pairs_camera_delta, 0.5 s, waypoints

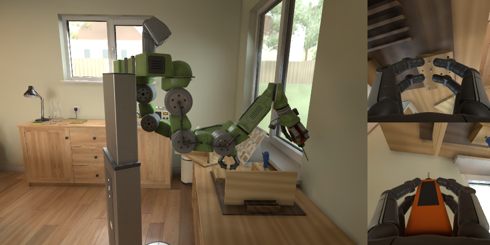R 520 74 967, 54 80 27, -16 -21 96, 29, tips 19 -22 145, 18 23 145, -18 26 146, -18 -25 146. L 268 277 1276, 0 97 24, -97 -7 25, 15, tips 18 15 131, 18 -15 131, -18 -15 131, -18 16 131. Base. Camera 1362, 1 -98 -20

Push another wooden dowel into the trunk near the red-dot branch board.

R: position x=-4 y=-4 z=+3 rotation rx=-0.2 ry=+0.0 rz=-0.1 grip=-15 thumb thumb_x=-1 thumb_y=+34 thumb_z=-17 index index_x=+2 index_y=-49 index_z=-33 middle middle_x=+2 middle_y=-51 middle_z=-31 ring ring_x=+2 ring_y=+50 ring_z=-32 | L: position x=-3 y=-1 z=+2 rotation rx=-0.1 ry=+0.0 rz=-0.1 grip=+1 thumb thumb_x=+0 thumb_y=+0 thumb_z=+0 index index_x=+0 index_y=-1 index_z=+0 middle middle_x=+0 middle_y=+0 middle_z=+1 ring ring_x=+0 ring_y=+1 ring_z=+0 | base forward=+2 left=-8 turn_left=+0.5
